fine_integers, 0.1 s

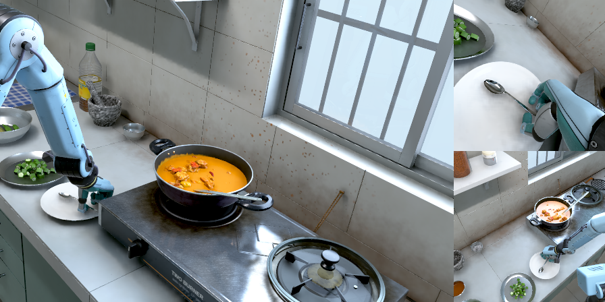R 473 373 8, -8 0 -100, 40 92 -4, 11, tips 17 28 107, 18 63 108, 7 44 69, -10 42 61, -21 40 56. Camera 764 -773 827, 6 89 -45, 99 1 13
47288,37336,835,-6266,-29950,328,1088,1712,2775,10658,1805,6306,10769,674,4420,6851,-1022,4155,6105,-2148,3997,5573

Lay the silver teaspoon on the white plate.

47289,37331,832,-6268,-29951,322,2323,1620,1947,10659,1624,7291,10769,624,4327,7262,-1024,4159,6312,-2077,3903,5802
